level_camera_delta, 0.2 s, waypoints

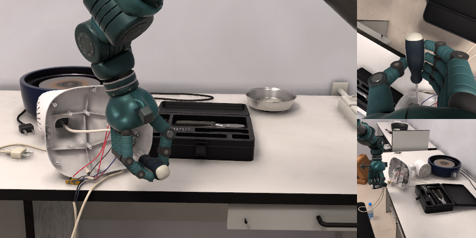R -43 417 951, 33 94 0, -86 30 -42, 24, tips 0 -23 145, 35 19 146, 12 19 146, -12 18 146, -35 16 146. Camera 510, 1 33 94, 100 -2 0

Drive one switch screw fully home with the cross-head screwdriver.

R500502500501500497485t500527489i500488496m500486495r500490496l500489496
